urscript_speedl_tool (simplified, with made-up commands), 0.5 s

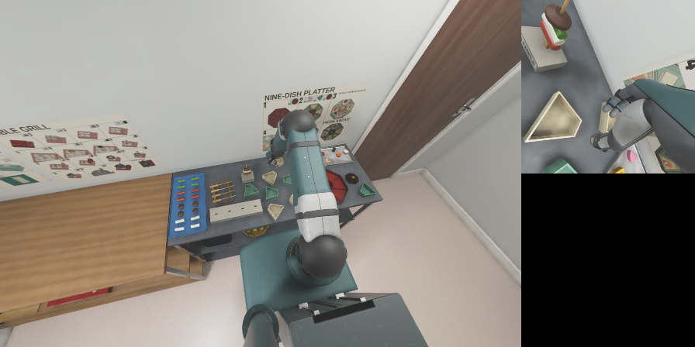R 85 872 666, 30 95 -7, -48 21 85, 42, tips 15 19 125, 21 76 126, 4 77 125. Base. Camera 985, 0 83 56, 100 0 0

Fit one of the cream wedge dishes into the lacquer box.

speedl(in_tool([0.100, 0.019, 0.073, -0.43, 0.10, 0.31]), a=5)
rq_move(199)
set_thumb([0.000, 0.009, 0.000])
set_index([0.000, -0.016, 0.000])
set_middle([0.001, -0.016, 0.000])
set_base([0.000, 0.000, 0.000])
